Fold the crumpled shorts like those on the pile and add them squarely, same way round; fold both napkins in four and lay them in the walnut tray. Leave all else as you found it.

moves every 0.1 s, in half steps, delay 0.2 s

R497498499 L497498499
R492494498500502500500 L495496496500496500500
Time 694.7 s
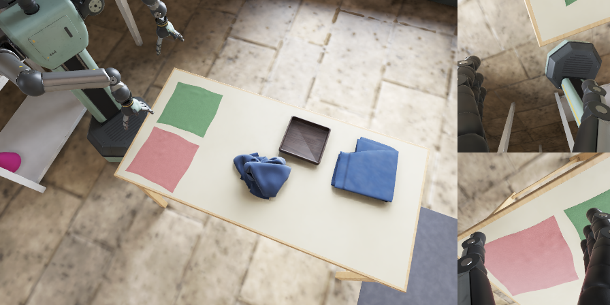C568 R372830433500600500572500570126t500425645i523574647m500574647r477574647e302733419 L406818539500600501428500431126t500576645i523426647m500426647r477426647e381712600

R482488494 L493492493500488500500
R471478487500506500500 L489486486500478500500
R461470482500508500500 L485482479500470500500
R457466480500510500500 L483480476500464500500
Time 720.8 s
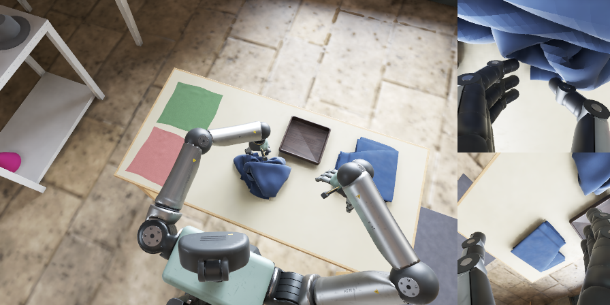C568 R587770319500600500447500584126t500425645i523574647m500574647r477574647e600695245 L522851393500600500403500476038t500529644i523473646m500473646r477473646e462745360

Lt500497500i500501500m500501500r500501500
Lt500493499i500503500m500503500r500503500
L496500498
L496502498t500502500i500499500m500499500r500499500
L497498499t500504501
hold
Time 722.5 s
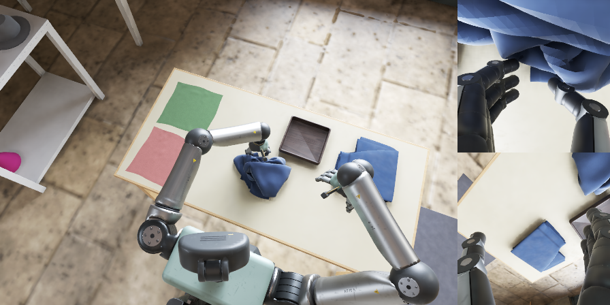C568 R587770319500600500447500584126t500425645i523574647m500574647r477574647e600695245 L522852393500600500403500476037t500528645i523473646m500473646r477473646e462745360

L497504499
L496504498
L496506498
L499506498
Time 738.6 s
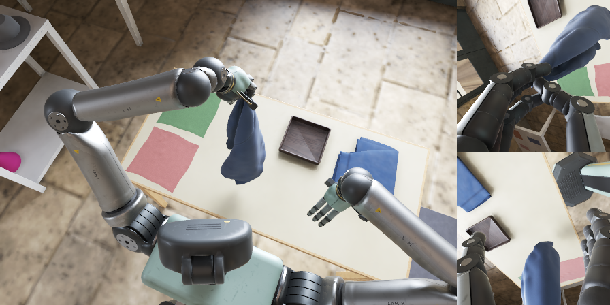C568 R573742304500600500427500431126t500425645i523574647m500574647r477574647e610657239 L504685374535585539432552449000t500509642i523512641m500494648r477512641e407640331

hold
hold
hold
hold
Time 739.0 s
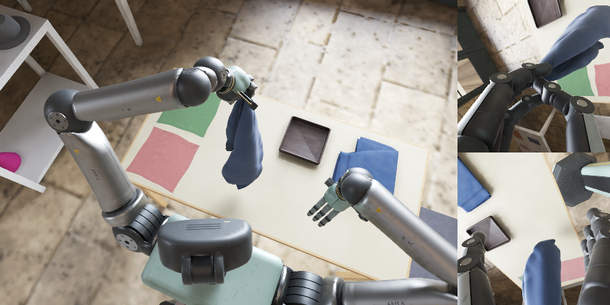C568 R573742304500600500427500431126t500425645i523574647m500574647r477574647e610657239 L504685374535585539432552449000t500509642i523512641m500494648r477512641e407640331

hold
hold
hold
hold
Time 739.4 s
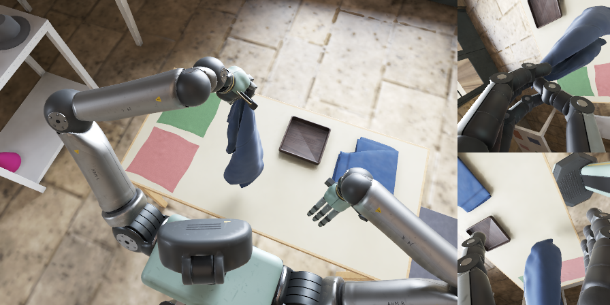C568 R573742304500600500427500431126t500425645i523574647m500574647r477574647e610657239 L504685374535585539432552449000t500509642i523512641m500494648r477512641e407640331

R498498497
hold
hold
hold
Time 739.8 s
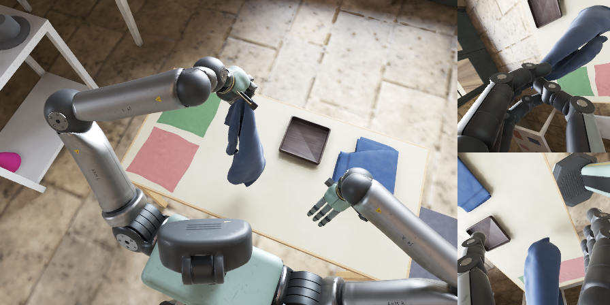C568 R573742304500600500427500431126t500425645i523574647m500574647r477574647e610657239 L504685374535585539432552449000t500509642i523512641m500494648r477512641e407640331

hold
hold
hold
hold
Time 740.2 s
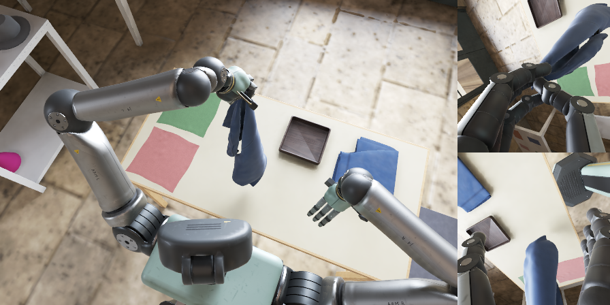C568 R573742304500600500427500431126t500425645i523574647m500574647r477574647e610657239 L504685374535585539432552449000t500509642i523512641m500494648r477512641e407640331

hold
hold
hold
hold
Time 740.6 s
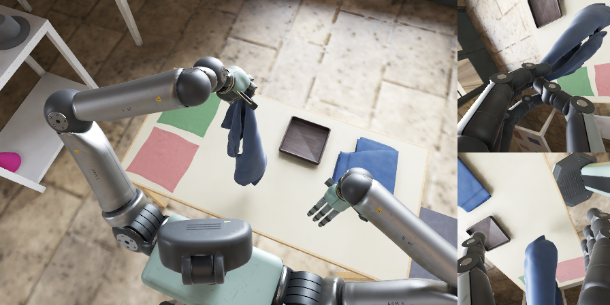C568 R573742304500600500427500431126t500425645i523574647m500574647r477574647e610657239 L504685374535585539432552449000t500509642i523512641m500494648r477512641e407640331

hold
hold
hold
hold
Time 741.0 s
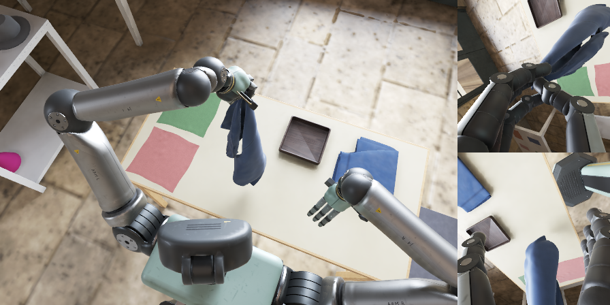C568 R573742304500600500427500431126t500425645i523574647m500574647r477574647e610657239 L504685374535585539432552449000t500509642i523512641m500494648r477512641e407640331

hold
hold
hold
hold
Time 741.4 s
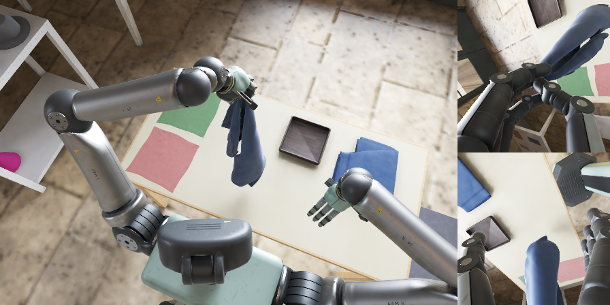C568 R573742304500600500427500431126t500425645i523574647m500574647r477574647e610657239 L504685374535585539432552449000t500509642i523512641m500494648r477512641e407640331

hold
hold
hold
hold
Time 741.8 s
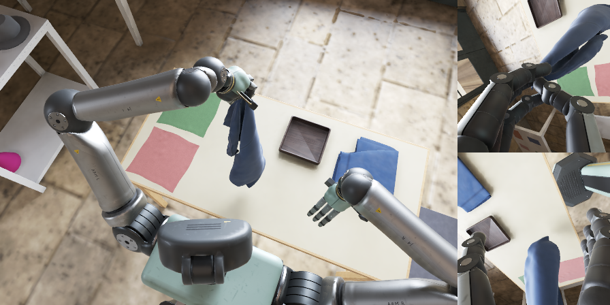C568 R573742304500600500427500431126t500425645i523574647m500574647r477574647e610657239 L504685374535585539432552449000t500509642i523512641m500494648r477512641e407640331

hold
hold
hold
hold
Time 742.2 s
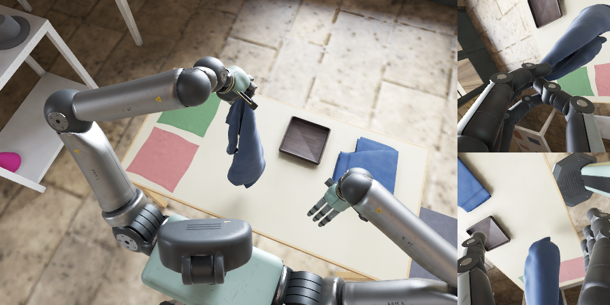C568 R573742304500600500427500431126t500425645i523574647m500574647r477574647e610657239 L504685374535585539432552449000t500509642i523512641m500494648r477512641e407640331

hold
hold
hold
hold
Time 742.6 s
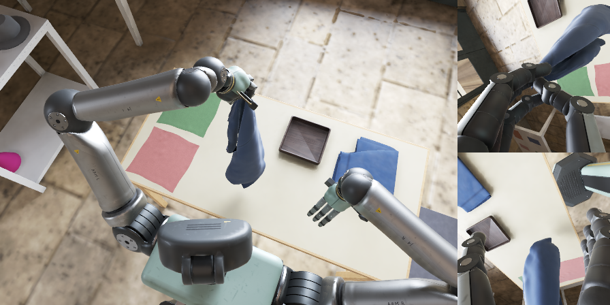C568 R573742304500600500427500431126t500425645i523574647m500574647r477574647e610657239 L504685374535585539432552449000t500509642i523512641m500494648r477512641e407640331

hold
hold
hold
hold
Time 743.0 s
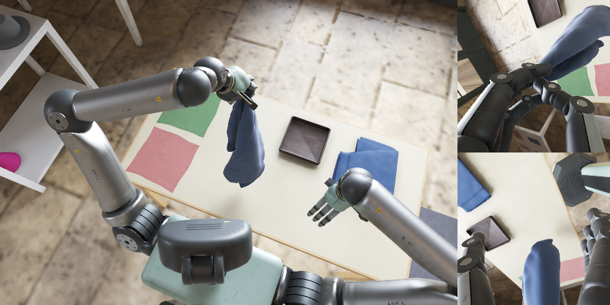C568 R573742304500600500427500431126t500425645i523574647m500574647r477574647e610657239 L504685374535585539432552449000t500509642i523512641m500494648r477512641e407640331

hold
hold
hold
hold
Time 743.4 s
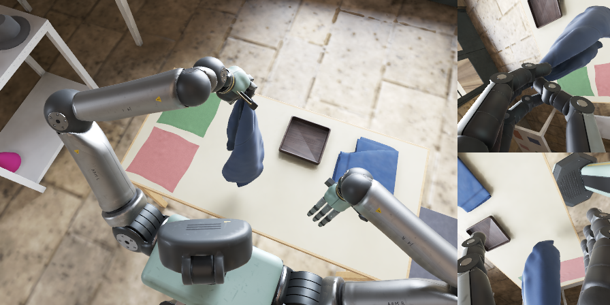C568 R573742304500600500427500431126t500425645i523574647m500574647r477574647e610657239 L504685374535585539432552449000t500509642i523512641m500494648r477512641e407640331

hold
hold
hold
hold
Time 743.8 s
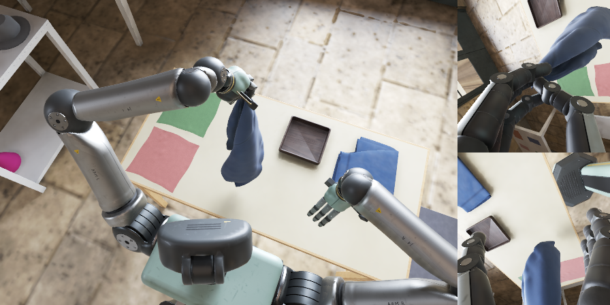C568 R573742304500600500427500431126t500425645i523574647m500574647r477574647e610657239 L504685374535585539432552449000t500509642i523512641m500494648r477512641e407640331

hold
hold
hold
hold
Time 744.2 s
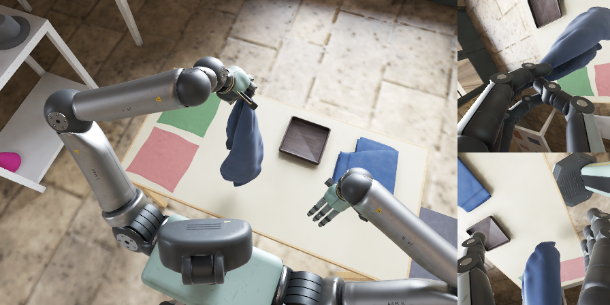C568 R573742304500600500427500431126t500425645i523574647m500574647r477574647e610657239 L504685374535585539432552449000t500509642i523512641m500494648r477512641e407640331

R497498499501500502500 L498498497504506502500
R495500503502500503500 L498498497506512506500
R494500506505500504500 L497496499508520509500
R493500507506498506500 L497496499512526512500
R491502508506498506500 L498498497513528513500
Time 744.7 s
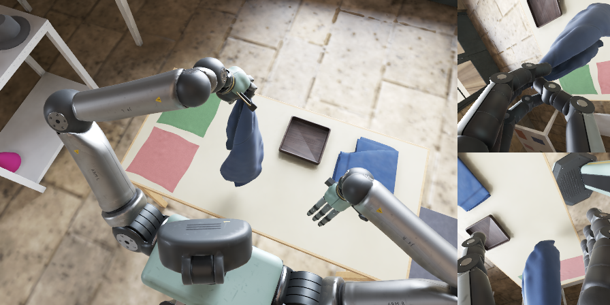C568 R573742304499600501427500431126t500425645i523574647m500574647r477574647e610657239 L504685374535585539428552453000t500509642i523512641m500494648r477512641e407639331

R492502510506500506500 L498498497513528513500
R492502510506500506500 L499496498513528513500
R492502510506498506500 L497496499510528513500
R492502510507498507500 L496498498510528513500
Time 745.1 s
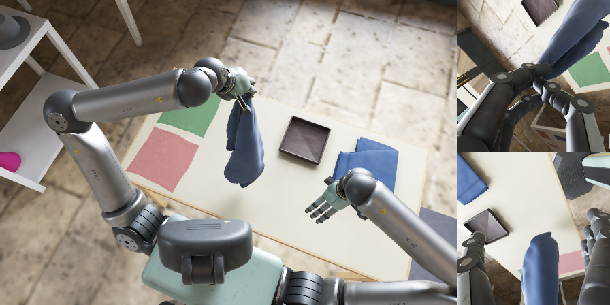C568 R571743306494600505428499431126t500425645i523574647m500574647r477574647e612659238 L504685374535585540416547474000t500509642i523512641m500493648r477512641e407639330

R492500510507498507500 L496498498513528513500e500492493
R491500508508498505500e514524501 L499496498513528513500
R491502508508500505500e515528502 L498496497513528513500
R493502507507500507500 L496498498512528512500
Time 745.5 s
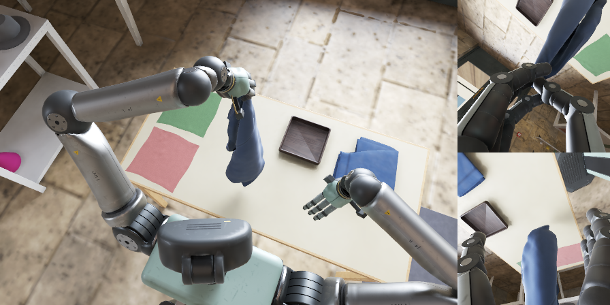C568 R570744309489599510429499430126t500425645i523574647m500574647r477574647e614662237 L504685375535585539408540497000t500508642i523512641m500493649r477512641e407638329

R492500510506498506500 L497498499512526512500
R490502511506498506500 L497498499513526513500
R492502510506500506500 L497496499513528513500t500485492
R491502508507500507500 L497496499512528512500
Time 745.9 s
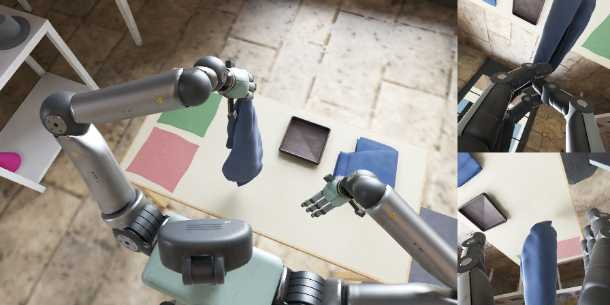C568 R568744312485598515429499429126t500425645i523574647m500574647r477574647e616667236 L504685375535585539407530520000t500508642i523512641m500493649r477512641e407638328

R491502508507498507500 L498496497510528513500
R494502509506498506500 L498498497511528514500
R492500510506498506500 L497498499513528513500e504492491
R491502508506498506500 L497498499513528513500
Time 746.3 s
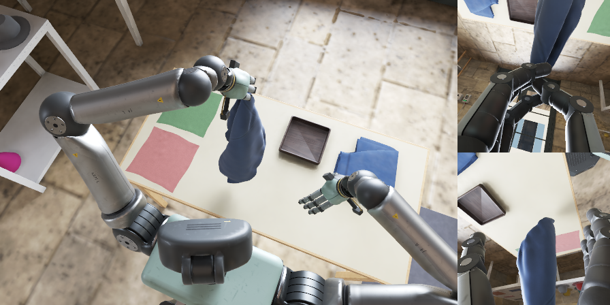C568 R567745314479596519430499429126t500425645i523574647m500574647r477574647e618670235 L504685375535585539411518542000t500507642i523512641m500493649r477512641e407637327

R491502508506500506500 L496496498512528512500
R491500508506500506500 L496496498512526512500
R492500510507498507500 L496498498513528513500e504502507
R492502510507498507500 L499498498513528513500
